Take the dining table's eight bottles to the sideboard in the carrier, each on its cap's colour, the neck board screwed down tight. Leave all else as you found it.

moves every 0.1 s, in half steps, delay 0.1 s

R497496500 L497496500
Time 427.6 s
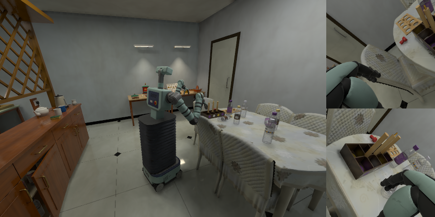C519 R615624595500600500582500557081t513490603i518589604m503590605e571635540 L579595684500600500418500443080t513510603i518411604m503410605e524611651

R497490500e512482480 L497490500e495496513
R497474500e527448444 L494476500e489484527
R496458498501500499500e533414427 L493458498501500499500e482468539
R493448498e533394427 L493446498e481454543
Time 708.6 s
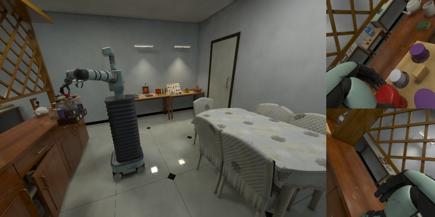C519 R220548649481596478436471429026t513520605i517558605m503559605e279533737 L260551541500600500599500515031t512483604i519439605m505439605e339506495

B526499500
B536499499
B545499499
B552498500
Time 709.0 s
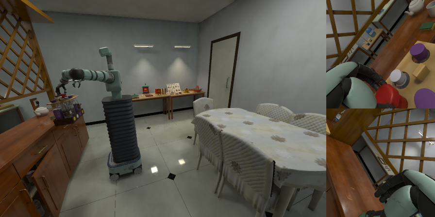C519 R210547646480595478436470430026t513520605i517558605m503559605e269534734 L249551539500600500599500515031t512483604i519439605m505439605e329506493

B556498500
B558498500
B558498500
B555498500
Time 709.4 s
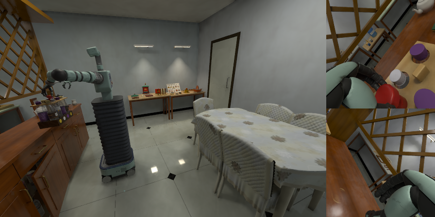C519 R183548638481596478435471429026t513520605i517558605m503559605e246533727 L222552530501600500599499515031t512483604i519439605m505439605e305506486

B549499500
B541499500
B533499500
B522499500
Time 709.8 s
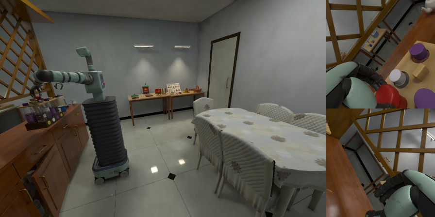C519 R161548632481596478435471429026t513520605i517558605m503559605e222533720 L201552524501600500599499515031t512483604i519439605m505439605e282506478

B511500500
hold
hold
hold
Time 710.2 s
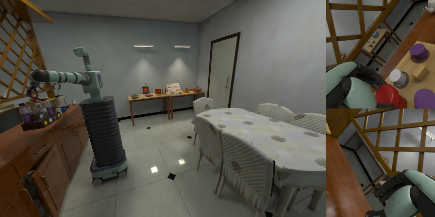C519 R160548631481596478435471429026t513520605i517558605m503559605e219533720 L199551524500600500599500515031t512483604i519439605m505439605e279505477

hold
hold
hold
hold
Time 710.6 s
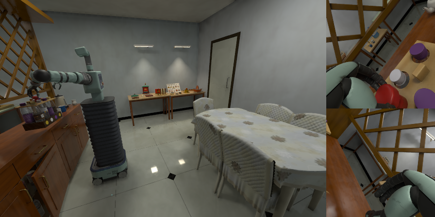C519 R160548631481596478435471429026t513520605i517558605m503559605e219533719 L199552523501600500599499515031t512483604i519439605m505439605e278506477

hold
hold
hold
hold
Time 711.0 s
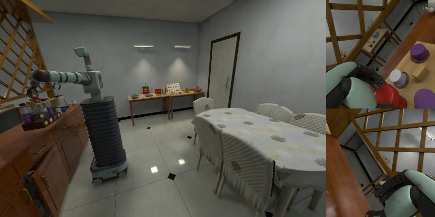C519 R160548631481596478436471429026t513520605i517558605m503559605e219533719 L199551524500600500599500515031t512483604i519439605m505439605e279506477

hold
hold
hold
hold
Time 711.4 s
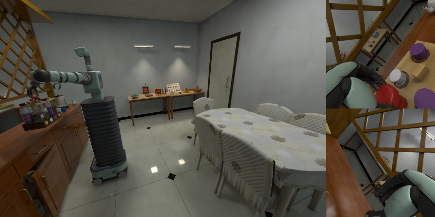C519 R160548631481596478435471429026t513520605i517558605m503559605e219533719 L199552523501600500599499515031t512483604i519439605m505439605e279506477

L503490500
L492494497
L475500494500498500500
L455506488500496500500
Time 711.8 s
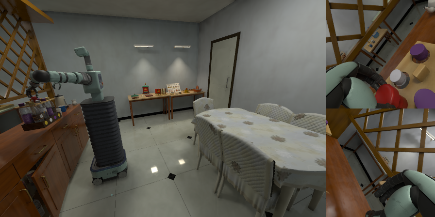C519 R160548631481596478436471429026t513520605i517558605m503559605e219533719 L197552523501600500599499515031t512483604i519439605m505439605e278506477

L441510484500496500500
L433512481499494501500
L431514480499494501500
L434512480500494503500
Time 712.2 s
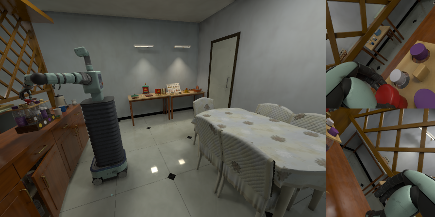C519 R160548631481596478435471429026t513520605i517558605m503559605e219533719 L183557518501600500598499519031t511483604i519439605m505439605e269511480

L435512482500494503500
L435512482499496501500
L435516482499496501500
L442528483500496503500
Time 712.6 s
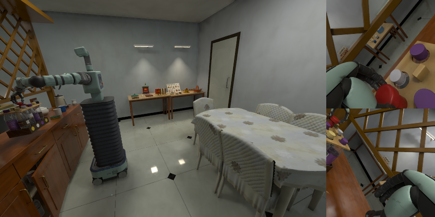C519 R160548631481596478435471429026t513520605i517558605m503559605e219533719 L168563514501600500597499523031t511483604i519439605m505439605e259516486

L454538486500496503500
L470538492499496501500t507458480
L486534497
L497526500
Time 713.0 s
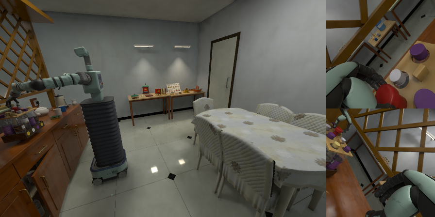C519 R160548631481596478435471429026t513520605i517558605m503559605e219533719 L158573511501600501597499525031t512483604i519439605m505439605e252523492

L504518502
L504504502
L504494502
hold
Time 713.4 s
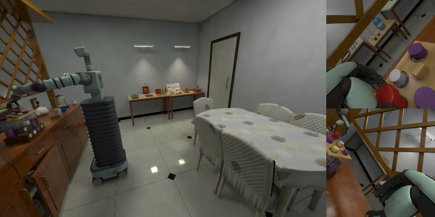C519 R160548631481596478435471429026t513520605i517558605m503559605e219533719 L157578511500600500597500525032t513483604i519439605m505439605e251526494

hold
hold
hold
hold
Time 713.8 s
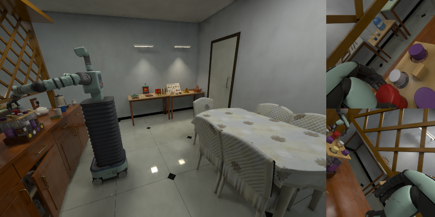C519 R160548631481596478435471429026t513520605i517558605m503559605e219533719 L157578511500600500597500525032t513483604i519439605m505439605e251526494

L506486500
Lt504458480
hold
L504490502
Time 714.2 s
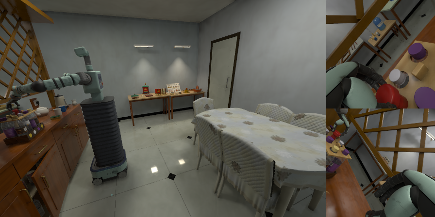C519 R160548631481596478435471429026t513520605i517558605m503559605e219533719 L157578510500600500597500525032t513483604i519439605m505439605e251526493

hold
hold
L504492502
L501496501
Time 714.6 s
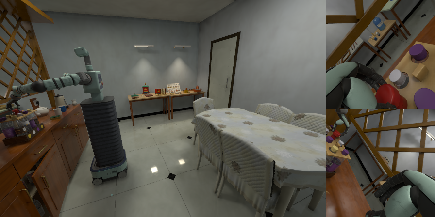C519 R160548631481596478435471429026t513520605i517558605m503559605e219533719 L157578510500600500597500525031t512483604i519439605m505439605e251526493

L501500501
L501500501
L503500500
L504502499
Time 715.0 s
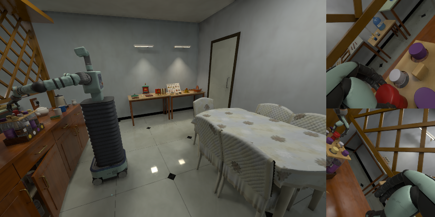C519 R160548631481596478435471429026t513520605i517558605m503559605e219533719 L157580511500600500597500525032t512483604i519439605m505439605e251527494

L504506499
L501492499500500500500
hold
hold
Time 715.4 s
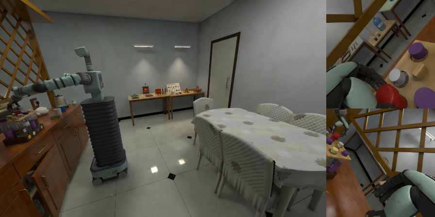C519 R160548632481596478435471429026t513520605i517558605m503559605e219533719 L157580511499600500597501525031t512483604i519439605m505439605e251528494

hold
hold
hold
hold
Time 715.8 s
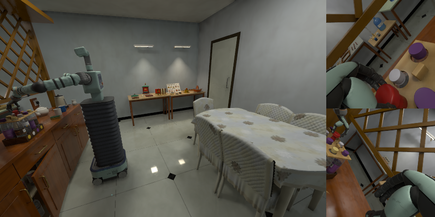C519 R160548631481596478435471429026t513520605i517558605m503559605e219533719 L157580510499600500597501525031t512483604i519439605m505439605e251528494

hold
L503492500500500497500t503463485i498518495m500518493
L503494500t501483496i499508498m500508497
L504480502t500501500i500499500m500499500
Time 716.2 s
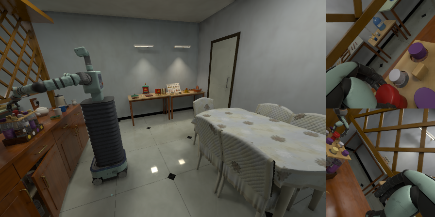C519 R160548631481596478435471429026t513520605i517558605m503559605e219533719 L157580510500600500597500525032t512484605i519439605m505439605e251528494

L507458502
L518436505t500501500i500498500m500498500
L538430511t500506500i500495500m500495500
L565444518t500509500i500490500m500490500
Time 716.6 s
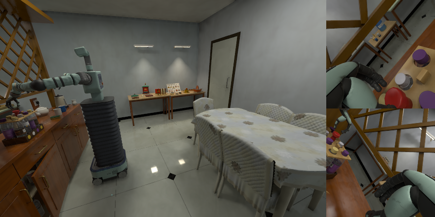C519 R160548632481596478435471429026t513520605i517558605m503559605e219533719 L159570511500600500597500525035t512485605i519438605m505437605e252524493

L587464525t500512500i500486500m500485500
L593476525i500490500m500489500
L584482522m500496500
L563486517
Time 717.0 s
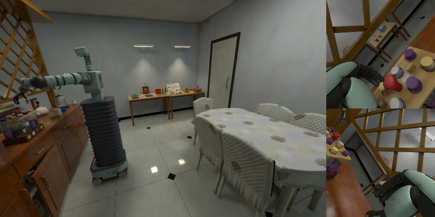C519 R160548632481596478436471429026t513520605i517558605m503559605e219533719 L177563517499600500597501525060t512496605i520425606m505423605e262517484

L542490512t501500500
L522496509
hold
hold
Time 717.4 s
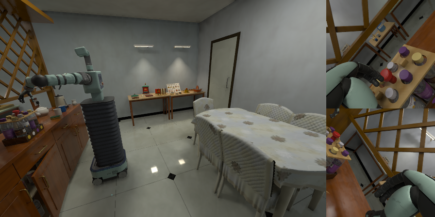C519 R160548632481596478435471429026t513520605i517558605m503559605e219533719 L184561519500600500597500525060t513497605i520424605m505424605e268515481

hold
hold
hold
L503498497
hold
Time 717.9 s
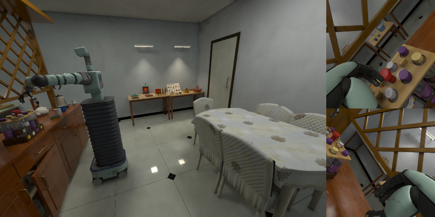C519 R160548632481596478436471429026t513520605i517558605m503559605e219533719 L184561519501600500597499525060t513497605i520424605m505424605e268515481

hold
L503498500
hold
hold
